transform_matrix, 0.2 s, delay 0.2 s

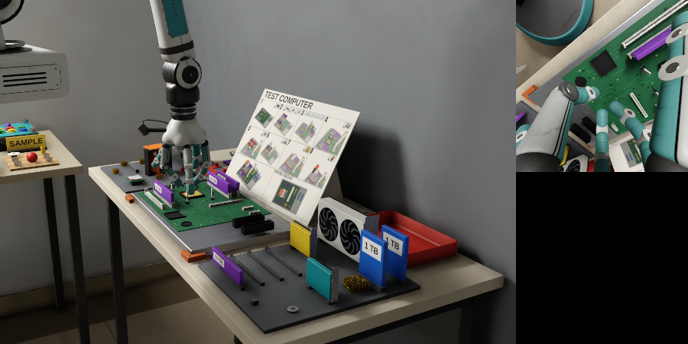R 471 26 119, 1 1 -100, 99 -13 1, 23, tips 0 -20 147, 111 -36 131, 11 15 146, -11 16 147, -111 -36 131. Base. Camera -219 -1172 555, 58 76 -29, 80 -60 0
matrix: 0.134 0.991 0.015 0.471 0.991 -0.135 0.013 0.026 0.015 0.013 -1.000 0.119; gripper: 0.023; thumb: 0.000 -0.020 0.147; index: 0.111 -0.036 0.131; middle: 0.011 0.015 0.146; ring: -0.011 0.016 0.147; little: -0.111 -0.036 0.131
base: 0.000 0.000 0.000

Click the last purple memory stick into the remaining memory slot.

matrix: 0.143 0.990 0.010 0.460 0.990 -0.143 0.003 -0.091 0.005 0.010 -1.000 0.102; index: 0.113 -0.036 0.129; middle: 0.011 0.016 0.146; ring: -0.012 0.016 0.147; little: -0.113 -0.037 0.130
